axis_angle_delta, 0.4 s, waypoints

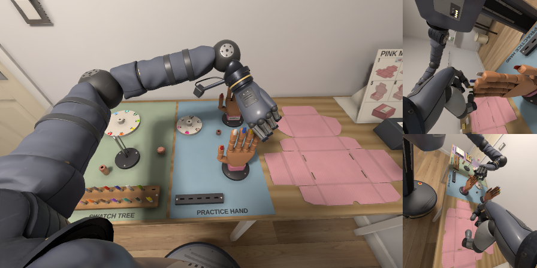R 440 -410 276, 0 0 -100, 8 100 0, 14, tips 17 26 106, 17 67 108, 7 44 74, -10 40 66, -21 39 59. L 456 -39 205, 14 -57 -81, 91 40 -13, 7, tips 17 -31 106, 18 -62 108, 6 -43 74, -10 -40 66, -21 -39 60. Base. Head 19 50. Camera 123 25 551, 61 21 -77, 32 -95 0

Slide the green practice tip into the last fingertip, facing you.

right position: 0.0 0.0 0.0; thumb: 0.0 0.0 0.0; index: 0.0 0.0 0.0; middle: 0.0 0.0 -0.1; little: 0.0 0.0 0.0
left position: 0.0 0.0 3.4; gripper: 0.7; thumb: 0.0 0.0 0.0; index: -0.1 -0.1 0.0; middle: 0.0 0.0 0.0; ring: 0.0 0.0 0.0; little: 0.0 0.0 0.0
base: 0.0 0.0 0.0
head: -0.1 0.0
